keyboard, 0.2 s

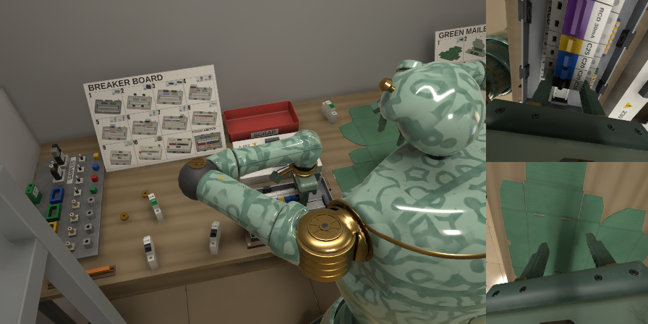R 411 808 823, 0 100 -1, -54 1 84, 64. L 127 892 664, 0 100 1, -19 -1 98, 44. Base. Camera 1761, -3 74 67, 100 5 0

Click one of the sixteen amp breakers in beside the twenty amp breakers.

L> w1 z20
